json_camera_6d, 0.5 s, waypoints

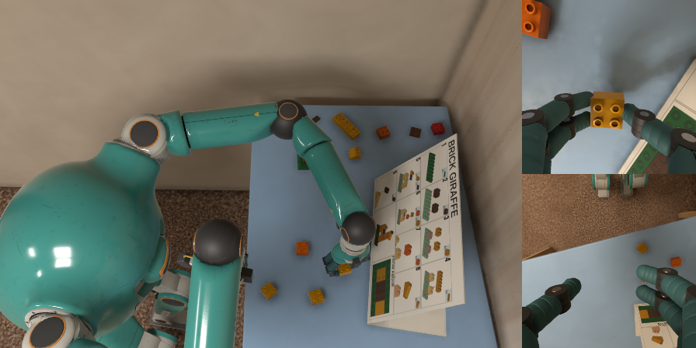R -56 219 917, 2 51 86, 22 -84 49, 55, tips 0 -37 145, 12 35 146, -12 35 146. L 213 235 1260, 2 50 86, 97 -20 10, 25, tips 0 20 144, 12 -23 146, -12 -22 146. Base. Camera 1253, -2 -51 -86
{"right": {"position": [-0.056, 0.219, 0.917], "rotation": [-0.974, -0.183, 0.132, 0.225, -0.840, 0.494], "gripper": 0.055, "thumb": [0.000, -0.037, 0.145], "index": [0.012, 0.035, 0.146], "middle": [-0.012, 0.035, 0.146]}, "left": {"position": [0.213, 0.235, 1.260], "rotation": [-0.225, -0.839, 0.495, 0.974, -0.204, 0.099], "gripper": 0.025, "thumb": [0.000, 0.020, 0.144], "index": [0.012, -0.023, 0.146], "middle": [-0.012, -0.022, 0.146]}, "base": [0.000, 0.000, 0.000]}

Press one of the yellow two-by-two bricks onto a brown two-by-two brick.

{"right": {"position": [-0.056, 0.219, 0.917], "rotation": [-0.974, -0.183, 0.132, 0.225, -0.840, 0.494], "gripper": 0.056, "thumb": [0.000, -0.038, 0.145], "index": [0.012, 0.036, 0.146], "middle": [-0.012, 0.036, 0.146]}, "left": {"position": [0.172, 0.054, 1.328], "rotation": [-0.119, -0.855, 0.504, 0.993, -0.110, 0.048], "gripper": 0.011, "thumb": [0.000, -0.009, 0.130], "index": [0.012, 0.000, 0.137], "middle": [-0.012, 0.002, 0.137]}, "base": [0.000, 0.000, 0.001]}
